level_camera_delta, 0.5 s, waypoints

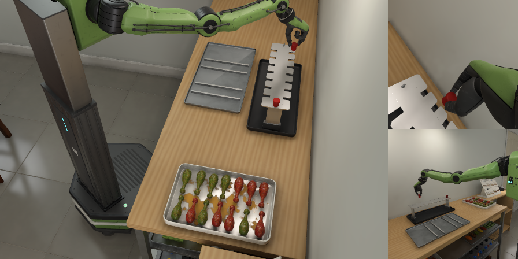R 411 982 1368, 0 100 -8, 99 1 14, 11, tips 16 28 125, 15 63 126, 7 45 63, -10 43 56. Base. Camera 1200, -1 74 67, 100 1 0

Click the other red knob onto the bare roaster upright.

R499501502499500500489t503534486i507465483m500500500r500500500 B500500572
